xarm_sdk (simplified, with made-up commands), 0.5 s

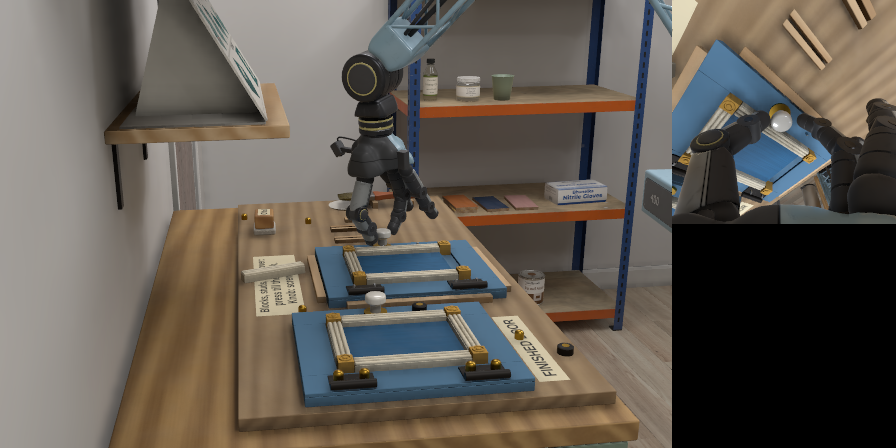R 654 -75 73, -7 -7 -100, -69 -72 10, 36, tips 0 -31 175, 30 111 167, 0 28 178, -30 109 170. Base. Camera 742 1293 507, 0 -95 -30, -100 1 -1
arm.set_servo_cartesian([654.5, -75.0, 73.4, 174.5, -0.1, -43.8])
arm.set_gripper_position(199)
arm.move_thumb(0.0, -30.9, 174.9)
arm.move_index(30.3, 111.1, 167.4)
arm.move_middle(0.0, 28.1, 177.9)
arm.move_ring(-30.3, 108.7, 169.8)
base.move(0.0, 0.0, 0.0)

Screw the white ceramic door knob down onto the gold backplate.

arm.set_servo_cartesian([653.3, -73.1, 72.7, 174.5, -0.1, 13.0])
arm.set_gripper_position(206)
arm.move_thumb(0.0, -31.2, 175.7)
arm.move_index(30.3, 120.5, 160.2)
arm.move_middle(0.0, 28.7, 177.8)
arm.move_ring(-30.3, 121.5, 160.5)
base.move(-0.1, 0.0, 0.0)
